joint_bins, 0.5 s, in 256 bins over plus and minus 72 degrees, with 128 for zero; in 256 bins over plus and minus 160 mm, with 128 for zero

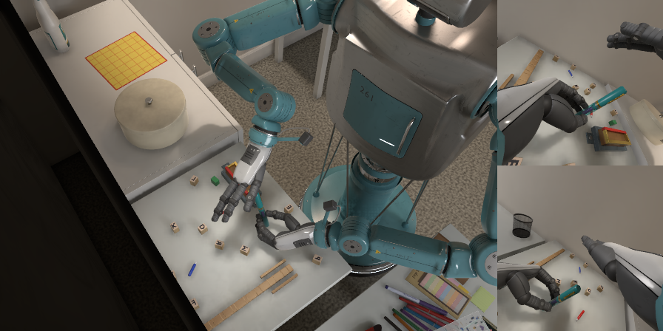R joints 80 36 -78 122 33 -79 87, 516 -55 153, 13 25 -96, 99 4 15, 30, tips 56 104 74, 27 143 97, 4 153 102. L joints 50 35 -73 102 31 -17 112, 494 -35 66, -9 -96 -26, -97 2 26, 8, tips 11 -40 122, 24 -61 126, 7 -64 126. Torso joints 251. Base. Camera 833 294 1020, -36 -41 -84, -73 68 -2

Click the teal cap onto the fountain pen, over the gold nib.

134 127 130 129 135 124 128 79 128 128 128 128 128 128 128 128 128 160 137 110 140 142 95 114 0 128 128 128 128 128 128 128 128 128 128 128 128 128
